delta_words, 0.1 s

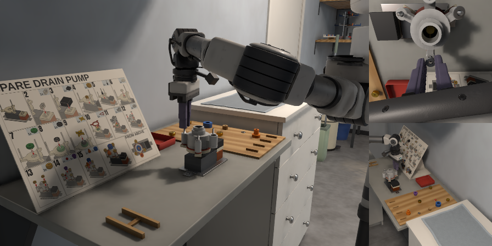R 2 234 887, -1 100 0, -36 0 -93, 16. Base. Camera 363, 0 26 97, 100 -1 0

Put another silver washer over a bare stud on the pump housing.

R down 4 close 7
